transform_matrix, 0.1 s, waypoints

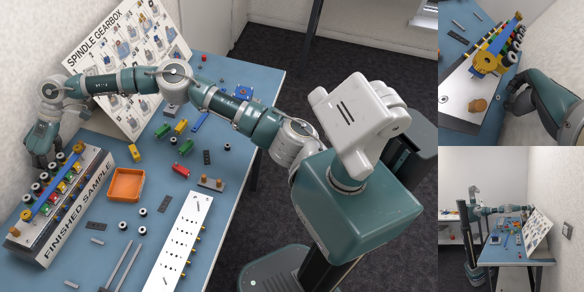R 642 -503 79, 9 -9 -99, 74 67 1, 24, tips 15 27 124, 24 67 125, 6 66 125, -10 41 66, -22 39 59. Base. Camera 448 239 915, -25 -56 -79, -91 41 0
matrix: -0.663 0.743 0.094 0.642 0.737 0.669 -0.089 -0.503 -0.129 0.010 -0.992 0.079; gripper: 0.024; thumb: 0.015 0.027 0.124; index: 0.024 0.067 0.125; middle: 0.006 0.066 0.125; ring: -0.010 0.041 0.066; little: -0.022 0.039 0.059
base: 0.000 0.000 0.000

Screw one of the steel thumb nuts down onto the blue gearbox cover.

matrix: -0.663 0.743 0.094 0.644 0.737 0.670 -0.089 -0.502 -0.129 0.010 -0.992 0.053; gripper: 0.025; index: 0.023 0.067 0.126; middle: 0.006 0.067 0.125; ring: -0.010 0.040 0.066; little: -0.021 0.039 0.059
